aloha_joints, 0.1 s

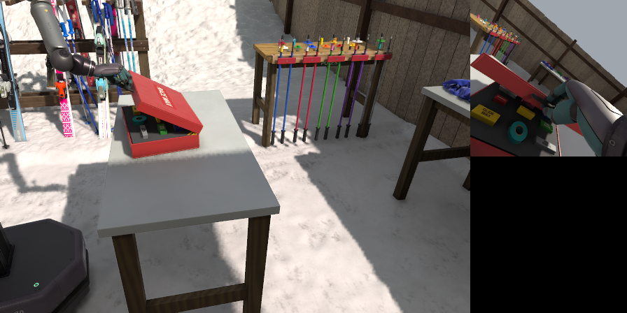R joints -48 93 -48 116 11 -66 60, 563 -4 996, 49 0 -87, 87 -1 49, 0, tips 15 45 123, 24 53 125, 5 51 124, -10 41 57, -21 41 52. Torso joints 924. Base. Camera 463 -1334 1471, 34 78 -52, 93 -38 3
[-0.832, 1.616, -0.842, 2.020, 0.200, -1.154, 1.052, 0.00, 0.015, 0.045, 0.123, 0.024, 0.053, 0.125, 0.005, 0.051, 0.124, -0.010, 0.041, 0.057, -0.021, 0.041, 0.052, 0.924, 0.000, 0.000, 0.000]

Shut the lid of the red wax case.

[-0.848, 1.824, -0.671, 1.932, 0.539, -1.290, 0.944, 0.00, 0.016, 0.056, 0.119, 0.022, 0.047, 0.123, 0.005, 0.047, 0.122, -0.010, 0.042, 0.057, -0.021, 0.041, 0.051, 0.925, 0.000, 0.000, 0.000]
